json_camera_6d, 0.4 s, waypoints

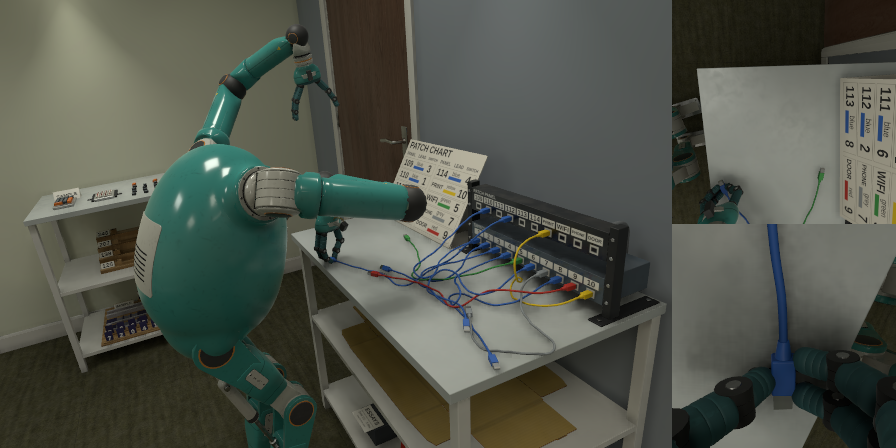R -15 100 1443, 8 93 35, -70 30 -64, 9, tips 0 -14 145, 12 13 147, -12 12 147. L -69 -387 1567, 23 85 47, 92 -35 19, 126, tips 0 75 145, 12 -74 147, -12 -74 147. Base. Camera 1413, -11 -93 -35
{"right": {"position": [-0.015, 0.100, 1.443], "rotation": [0.707, 0.193, -0.681, -0.703, 0.302, -0.644], "gripper": 0.009, "thumb": [0.000, -0.014, 0.145], "index": [0.012, 0.013, 0.147], "middle": [-0.012, 0.012, 0.147]}, "left": {"position": [-0.069, -0.387, 1.567], "rotation": [-0.330, -0.388, 0.861, 0.917, -0.349, 0.194], "gripper": 0.126, "thumb": [0.000, 0.075, 0.145], "index": [0.012, -0.074, 0.147], "middle": [-0.012, -0.074, 0.147]}, "base": [0.000, 0.000, 0.000]}

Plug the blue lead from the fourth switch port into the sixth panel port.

{"right": {"position": [-0.015, 0.100, 1.443], "rotation": [0.707, 0.193, -0.681, -0.703, 0.302, -0.644], "gripper": 0.020, "thumb": [0.000, -0.020, 0.145], "index": [0.012, 0.019, 0.146], "middle": [-0.012, 0.019, 0.146]}, "left": {"position": [-0.069, -0.387, 1.567], "rotation": [-0.330, -0.388, 0.861, 0.917, -0.349, 0.194], "gripper": 0.126, "thumb": [0.000, 0.075, 0.145], "index": [0.012, -0.074, 0.147], "middle": [-0.012, -0.074, 0.147]}, "base": [0.000, 0.000, 0.000]}
